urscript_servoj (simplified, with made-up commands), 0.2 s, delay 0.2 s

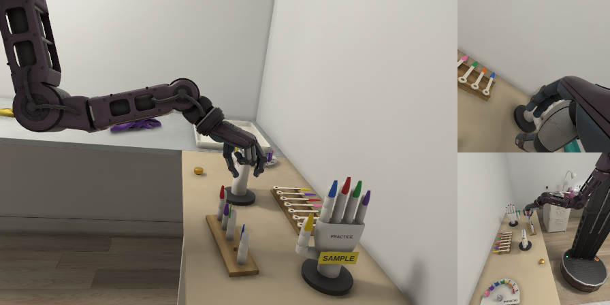R joints -14 12 82 99 0 -56 18, 58 -650 164, -2 -29 -96, -4 -96 29, 31, tips 13 18 104, 20 61 105, 5 61 105, -8 34 56, -18 33 50. Torso joints 813. Base. Camera -592 -642 424, 94 5 -33, 9 -99 12
servoj([-0.2472, 0.2045, 1.4232, 1.7211, 0.0038, -0.9737, 0.3220])
rq_move(158)
set_thumb([0.013, 0.018, 0.104])
set_index([0.020, 0.061, 0.105])
set_middle([0.005, 0.061, 0.105])
set_ring([-0.008, 0.034, 0.056])
set_little([-0.018, 0.033, 0.050])
set_torso([0.813])
set_base([0.000, 0.000, 0.0000])

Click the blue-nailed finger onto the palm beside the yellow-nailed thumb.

servoj([-0.3546, 0.1744, 1.5363, 1.5780, 0.0909, -0.7548, 0.3162])
set_base([0.000, 0.000, 0.0004])
